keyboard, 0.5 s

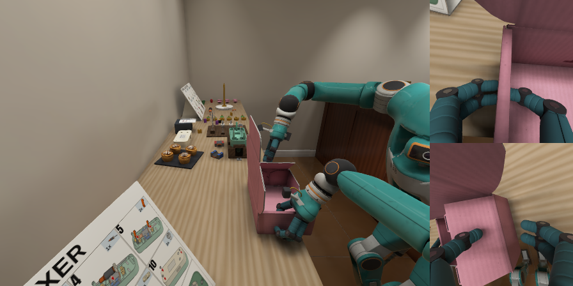R 193 374 658, -36 87 -33, 22 43 88, 59, tips 0 -38 137, 12 38 138, -12 38 138. L 165 462 415, -59 81 1, 1 0 100, 5, tips 0 11 128, 12 -11 130, -12 -11 129. Base. Camera 479, -1 40 92, 100 3 0

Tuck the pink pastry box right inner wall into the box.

R> a7 f11 s3 i3 q16 j6 L> x5
